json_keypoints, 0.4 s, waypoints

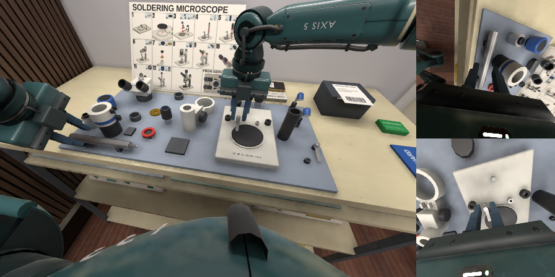R 480 -10 905, 1 0 -100, -2 -100 0, 20. L 318 355 923, 42 0 -91, 91 -1 42, 30. Base. Head 10 46. Camera 109 14 1184, 68 12 -72, 17 -99 0
{"right": {"points": [479.0, -10.2, 1025.2, 480.3, 10.0, 905.2, 479.5, -30.2, 905.1]}, "left": {"points": [267.0, 355.7, 1031.6, 340.2, 355.2, 933.3, 295.0, 355.8, 912.3]}, "base": [0.0, 0.0, 0.000], "head": [0.173, 0.802]}

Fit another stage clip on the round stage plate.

{"right": {"points": [477.8, -10.1, 1032.5, 479.1, 9.2, 912.5, 478.4, -29.4, 912.5]}, "left": {"points": [267.0, 355.7, 1031.5, 340.2, 355.2, 933.2, 295.0, 355.8, 912.2]}, "base": [-0.1, 0.0, 0.000], "head": [0.171, 0.801]}
